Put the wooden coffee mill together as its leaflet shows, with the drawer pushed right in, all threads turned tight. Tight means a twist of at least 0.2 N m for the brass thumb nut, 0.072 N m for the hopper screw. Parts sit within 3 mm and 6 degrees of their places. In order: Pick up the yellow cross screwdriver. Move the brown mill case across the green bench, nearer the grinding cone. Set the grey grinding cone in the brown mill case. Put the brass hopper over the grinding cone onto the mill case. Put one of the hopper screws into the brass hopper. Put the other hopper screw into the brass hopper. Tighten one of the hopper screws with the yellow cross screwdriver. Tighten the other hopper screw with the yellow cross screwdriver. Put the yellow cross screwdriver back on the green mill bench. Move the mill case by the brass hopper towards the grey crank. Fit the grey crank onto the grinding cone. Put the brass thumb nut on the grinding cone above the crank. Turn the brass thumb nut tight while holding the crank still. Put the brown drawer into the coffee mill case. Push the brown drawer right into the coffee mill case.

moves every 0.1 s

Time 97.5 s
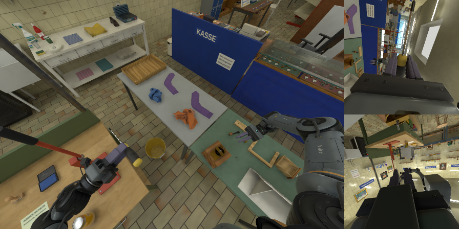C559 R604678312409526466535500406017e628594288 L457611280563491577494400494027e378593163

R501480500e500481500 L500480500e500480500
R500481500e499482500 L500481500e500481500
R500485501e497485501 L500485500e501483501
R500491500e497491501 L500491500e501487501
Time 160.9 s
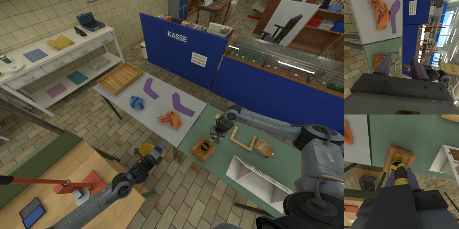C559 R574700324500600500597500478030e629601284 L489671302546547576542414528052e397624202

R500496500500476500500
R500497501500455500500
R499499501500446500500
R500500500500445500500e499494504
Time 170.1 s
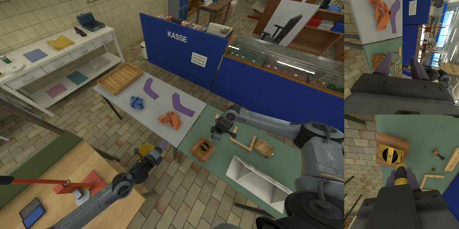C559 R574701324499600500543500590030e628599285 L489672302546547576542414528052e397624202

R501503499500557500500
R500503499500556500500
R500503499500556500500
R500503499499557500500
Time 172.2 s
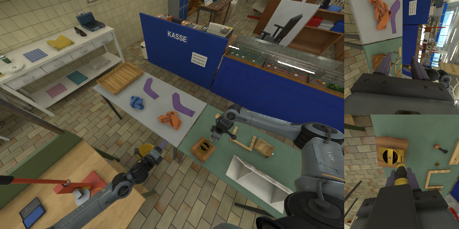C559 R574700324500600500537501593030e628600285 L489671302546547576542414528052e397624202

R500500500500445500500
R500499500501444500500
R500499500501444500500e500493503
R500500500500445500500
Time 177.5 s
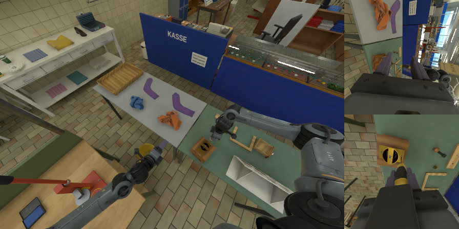C559 R574700324500600500528501596030e628600285 L489671302546547576542414528052e397624202

R500500500500445500500
R499500500501444501500
R500499500501444501500
R500499499500445500500
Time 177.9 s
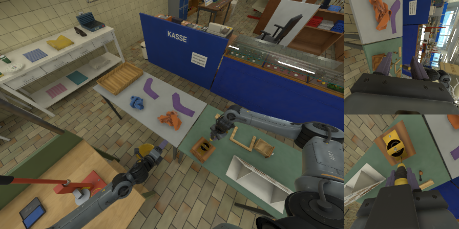C559 R574700323499600500446500584030e628598286 L489671302546547576542414528052e397624202

R500500500500445500500e499494504
R500500500500445500500
R500499500501445500500
R500500499501444500500
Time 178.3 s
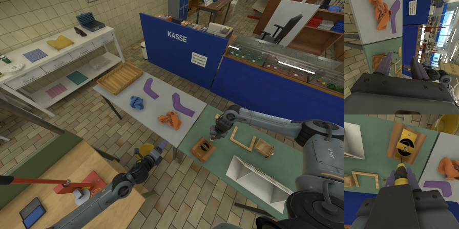C559 R574700323500600500401500515030e628597287 L489672302546547576542414528052e397624202

R501500499500444500500
R501500500500445500500
R500500501500445500500
R500500500500444500500
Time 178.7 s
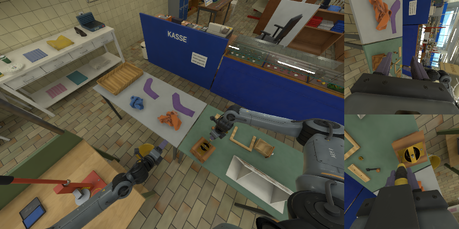C559 R574700323500600500424500435030e628595287 L489672302546547576542414528052e397624202

R500500500500448500500
R501503500500469500500
R500506500500490500500
hold
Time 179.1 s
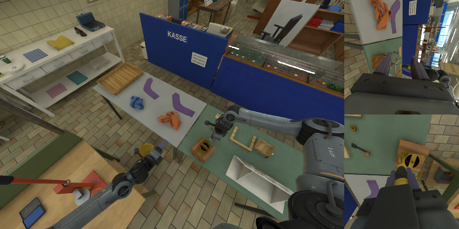C559 R574701323500600500465500406030e628595288 L489672302546547576542414528052e397624202

R500504499500500500500
hold
hold
R500504498500524500500
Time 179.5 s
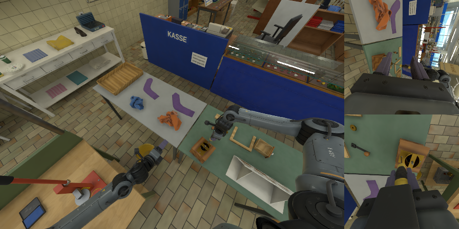C559 R574701324500600500465499406030e628595288 L489672302546547576542414528052e397624202

R500504498500548500500
R500504498500555500500
R499504499500556500500
R499504499500557500500e499503500
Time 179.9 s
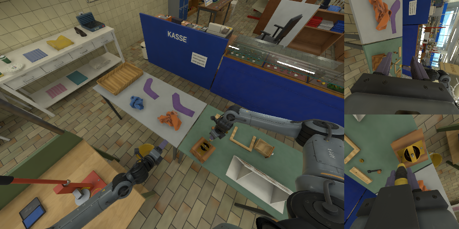C559 R574701323499600500414499448030e628597287 L489672302546547576542414528052e397624202

R499504499500557500500e499502500
R500504499500557500500
R500504499500557500500
R500504499500556500500
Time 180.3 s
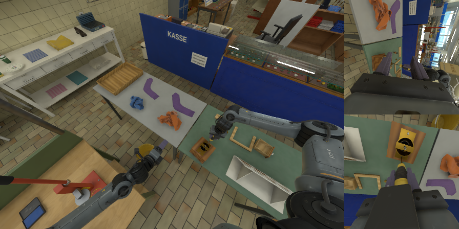C559 R574701324500600500409500541030e628598287 L489672302546547576542414528052e397624202

R500504499500556500500
R500504499500557500500
R500504500500557500500
R500504500500557500500
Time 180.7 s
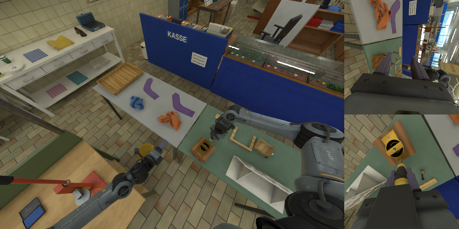C559 R574701324500600500461500592030e628600285 L489672302546547576542414528052e397624202

R500504499500557500500
R501504499500557500500
R501504499500556500500
R501504499500556500500e500503499
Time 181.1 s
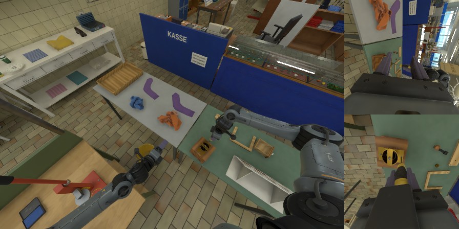C559 R574701324499600500554501584030e628602284 L489672302546547576542414528052e397624202

R500504499500557500500e500503499
R501504499500557500500e500505497
R500504498500557500500e499505497
R500504498500557500500
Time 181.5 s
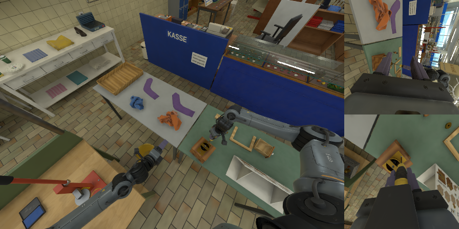C559 R574701324499600500597501525030e628602283 L489671302546547576542414528052e397624202

R500504498500553500500
R501504499500533500500
R500504499
R500504499500503500500
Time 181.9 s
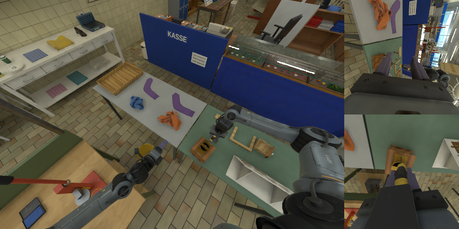C559 R574701324499600500594500465030e628604283 L489672302546547576542414528052e397624202

hold
hold
R500501498
R500498498500496500500
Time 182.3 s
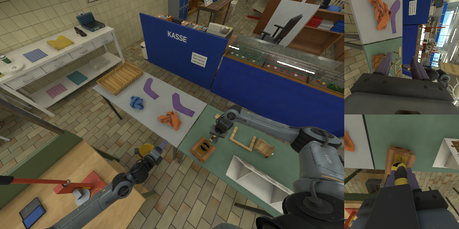C559 R574701324500600500593500464030e628604283 L489672302546547576542414528052e397624202

R500497499500476500500
R500498500499456500500
R500499501500447500500
R500500501500445500500
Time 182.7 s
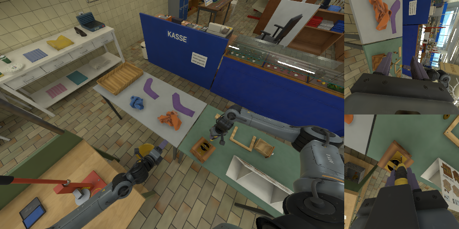C559 R574700323499600500598501521030e629602283 L489671302546547576542414528052e397624202

R500500500500444500500
R499500500500444500500
R500500500500445500500
R500500500500445500500
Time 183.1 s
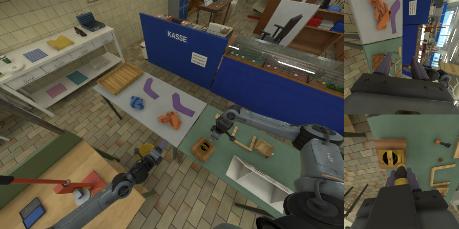C559 R574700324500600499548501588030e628601284 L489672302546547576542414528052e397624202

R500500500500445500500
R499500500500444500500
R500500499501444500500
R500500499501445500500
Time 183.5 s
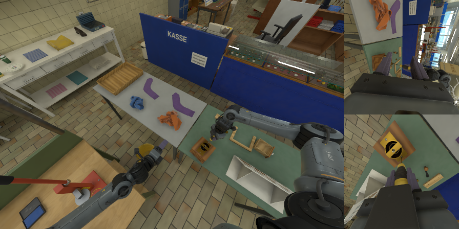C559 R574700323500600500465500594030e628600285 L489672302546547576542414528052e397624202

R500499500500445500500e500493504
R500499500500444500500
R500500500500444500500
R500500499500445500500
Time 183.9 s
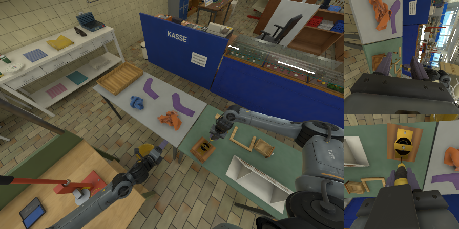C559 R574700323500600500406500535030e628597287 L489671302546547576542414528052e397624202

R500500500500445500500
R500500500500444500500
R500500500500445500500
R501500499500445501500
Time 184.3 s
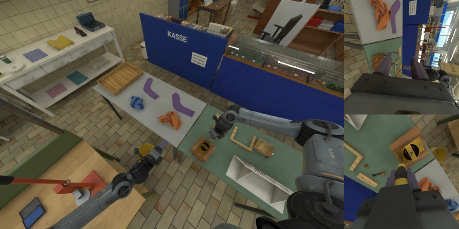C559 R574700323500600500412500453030e628596287 L489671302546547576542414528052e397624202

R501499500500444501500
R501500500500448500500
R500503500500468500500
R500506500
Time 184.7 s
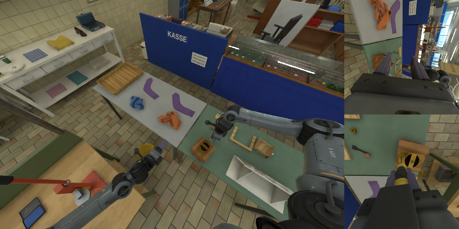C559 R574700323500600500461500408030e628595287 L489671302546547576542414528052e397624202

R500505499
hold
hold
R500504498500518500500
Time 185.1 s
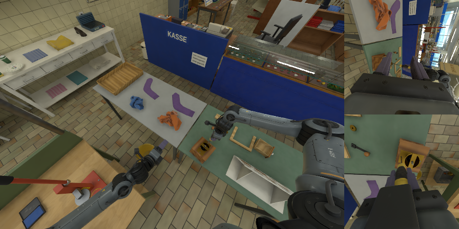C559 R574701323499600500461499408030e628596288 L489672302546547576542414528052e397624202

R500504498500537500500
R499504498500543499500
R499504499499544499500
R500504499499544500500
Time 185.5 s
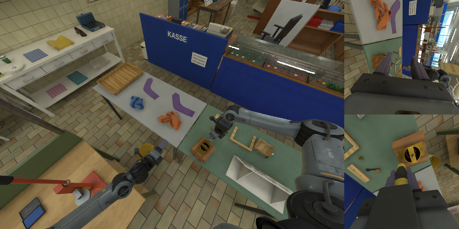C559 R574701324500600499413500450030e628597287 L489671302546547576542414528052e397624202

R500504498500544500500e500500500
R500504498500544500500
R500504499500544500500
R500504499500545500500
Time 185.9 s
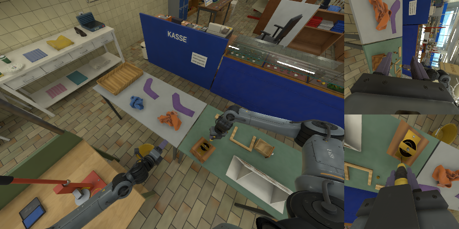C559 R574701324500600500401500514030e628597287 L489671302546547576542414528052e397624202

R500504499500545500500
R500504499500544500500
R500504499500544500500
R500504499500544500500
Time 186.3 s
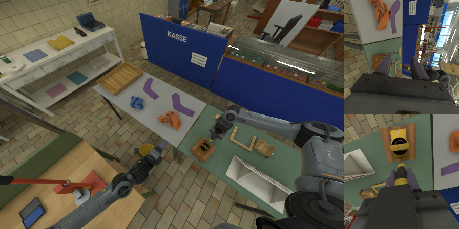C559 R574701324500600500431500573030e628599286 L489671302546547576542414528052e397624202

R500504499500544500500
R500504499500544500500
R500504499500545500500
R500504499500545500500
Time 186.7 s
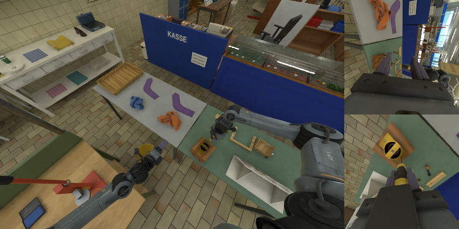C559 R574701324500600500490500600030e628600285 L489671302546547576542414528052e397624202

R500504499500545500500
R501504499500545500500
R501504499499543500500
R501504499499533500500
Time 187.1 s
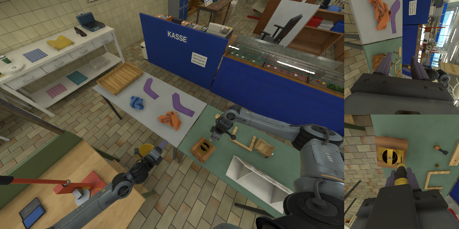C559 R574701324499600500550501587030e628602284 L489671302546547576542414528052e397624202

R500504499500523500500
R500500499500492500500
hold
R500500499499496500500
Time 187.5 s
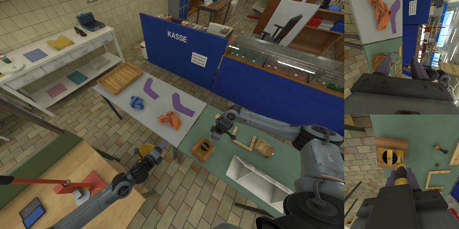C559 R574701324499600500547500588030e628602284 L489671302546547576542414528052e397624202

hold
hold
R500501499499508500500
R500502499499516499500
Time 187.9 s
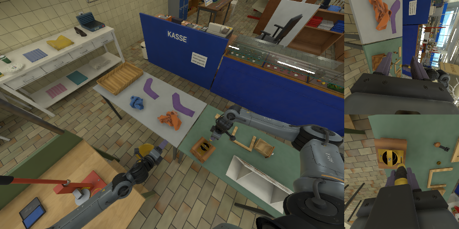C559 R574701324500600500554500584030e628602284 L489671302546547576542414528052e397624202

R500502499499518499500
R501502499499518500500
R500500500500499500500
hold
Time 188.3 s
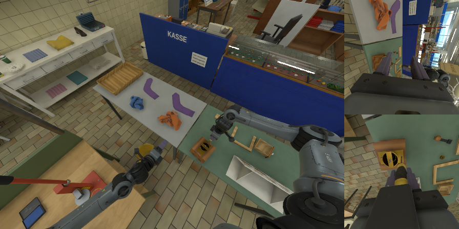C559 R574701324500600499561500579030e628603284 L489671302546547576542414528052e397624202

hold
R500500500
hold
hold
R500501500500501500500
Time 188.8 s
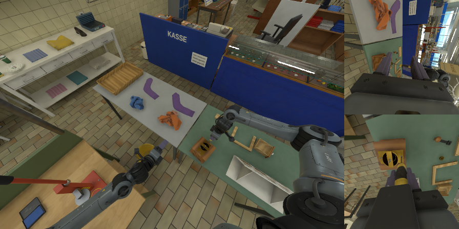C559 R574701324500600500561500579030e628603284 L489671302546547576542414528052e397624202

R500502500500503500500
R500502499501508500500
R500502499501513500500
R501502500500510500500
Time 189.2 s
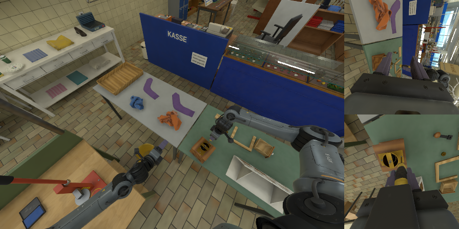C559 R574701324500600500570500571030e628603284 L489671302546547576542414528052e397624202

R501502500500505500500
R500502499500503500500
hold
R500501500 L499499500
R501496500500500500500 L493488504504496500500
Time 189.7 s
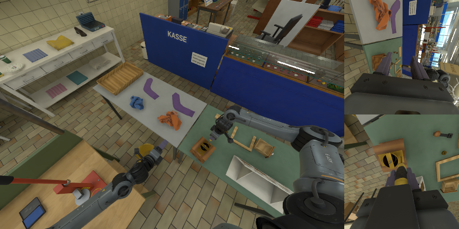C559 R574701324500600500571500570030e628603283 L489671302546547576542414528052e397624202

R500489500500497500500 L485474510510492499500
R496483503502496502500 L479462514514488498500
R490483505505496504500 L473452518517485498500
R478481511512500508500 L474455515517486498500
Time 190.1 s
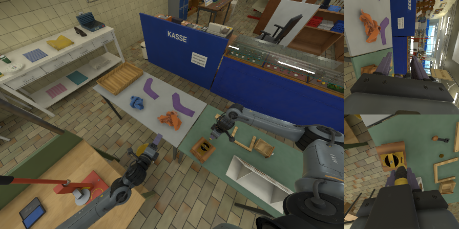C559 R572695324497600504568500573030e630600283 L480655307532530590536408517052e397626198

R465475518518504514500 L477462513514488498500
R454470518522503519500 L484472509510490498500
R446466516525501522500 L490481506507493499500e504504503
R442464510524498523500 L495491503504497500500e502501503
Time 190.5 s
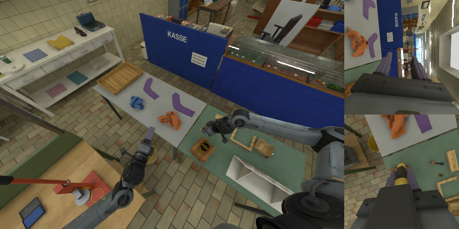C559 R553682332472590535571495570030e637593278 L472642311519514597533406507052e398628197

R440463506524495524500 L498497502502499500500e502501501
R440463500523492524500
R440465495521490524500
R440466492520488526500
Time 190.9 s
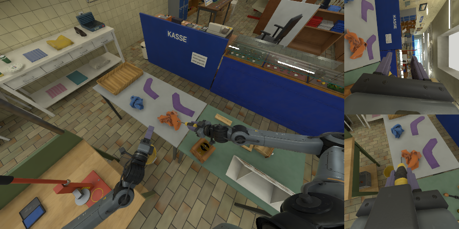C559 R529669332444563553566496575030e637598275 L472642312518512598533406506052e399628197

R440468490518487527500
R443471488516486527500e478541497
R444473488513485528500
R449477490510486528500
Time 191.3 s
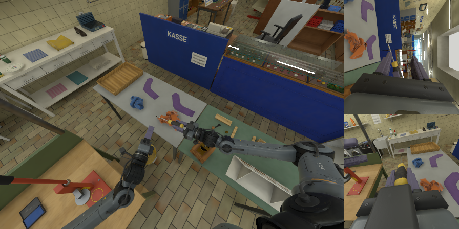C559 R500654327413515547548501588030e628616273 L472642312518512598533406506052e399628197

R455481491506488527500
R464486494503490524500
R473490497502492519500
R482493499501494514500
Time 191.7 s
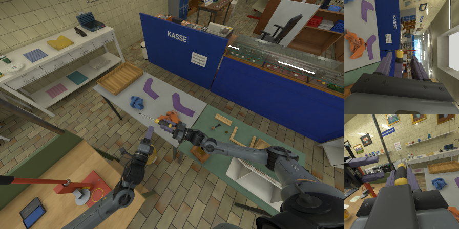C559 R484647324408479533531510594030e613631272 L472642312518512598533406506052e399628197

R488496500500496509500
R494498500500498505500
R498499500
hold
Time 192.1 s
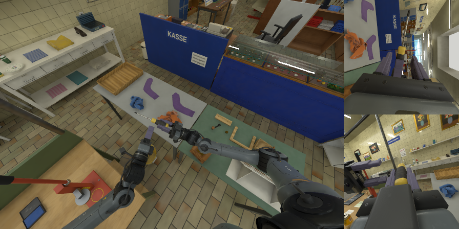C559 R481646324409471529527513596030e608635272 L472642312518512598533406506052e399628197

hold
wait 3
L502501509500501500500
L503503519501502500500
L504503523
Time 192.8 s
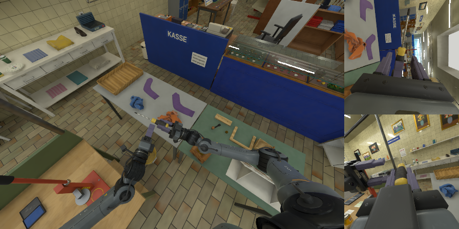C559 R481646324409471529527513595030e608635272 L472643316520512597533406505052e400628200

L504503521500501500500
L504503520
L504503520
L504502516
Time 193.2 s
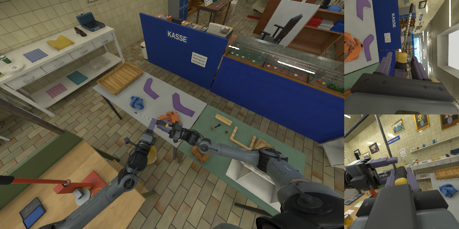C559 R481646324409471530527513595030e608635272 L474644324521512597533406504052e403629207

L502501510
L501501505
hold
hold
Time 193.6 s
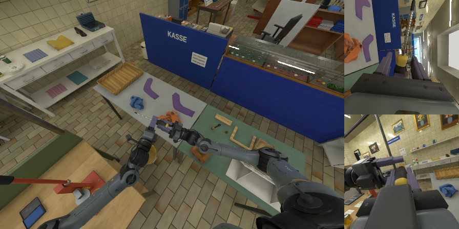C559 R481646324409471529527513595030e608635272 L475644328521512597533406504052e405629209

L499499500500500500460
L499500500500500500460
L500500500500500500460
hold
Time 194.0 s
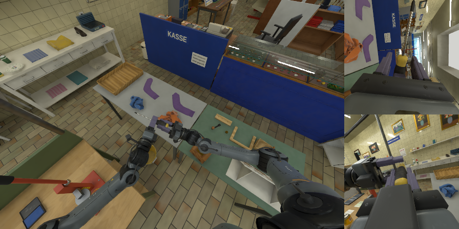C559 R481646324409471529527513595030e608635272 L475644328521512597533406504049e405629209

hold
L500500500500500500460
L500500500500500500472
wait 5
R500499500500500500522
